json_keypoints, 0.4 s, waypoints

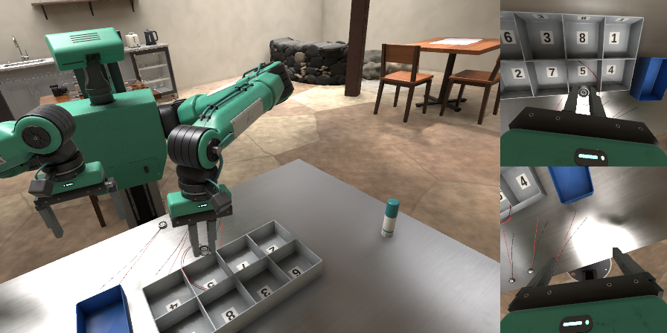R 533 -38 131, 0 0 -100, 0 -100 0, 110. L 664 166 86, 10 -12 -99, 1 -99 12, 21. Camera 1096 133 494, -83 28 -49, 37 93 -9
{"right": {"points": [533.2, -37.6, 251.5, 532.9, 27.2, 131.4, 532.9, -102.8, 131.6]}, "left": {"points": [652.0, 180.0, 204.7, 664.6, 145.8, 88.5, 664.2, 186.1, 83.7]}}

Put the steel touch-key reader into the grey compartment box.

{"right": {"points": [532.9, -37.7, 251.4, 532.8, 27.2, 131.3, 532.8, -102.8, 131.5]}, "left": {"points": [652.7, 176.4, 183.3, 662.4, 151.3, 66.0, 674.2, 167.5, 65.2]}}
